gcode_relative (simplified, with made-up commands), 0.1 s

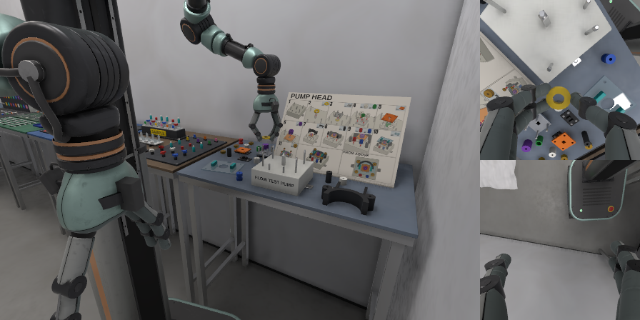R 182 -289 138, 0 0 -100, 0 100 0, 126, tips 0 -75 146, 12 74 147, -12 74 147. L 215 384 135, 0 0 -100, -84 -54 0, 23, tips 0 21 145, 12 -20 146, -12 -20 146. Base. Camera 392 -471 374, -28 89 -35, 95 30 -2

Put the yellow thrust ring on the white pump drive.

T2 G91 G1 X9.7 Y-9.1 Z0.5 A0.0 B-0.1 C-4.2 S8.5
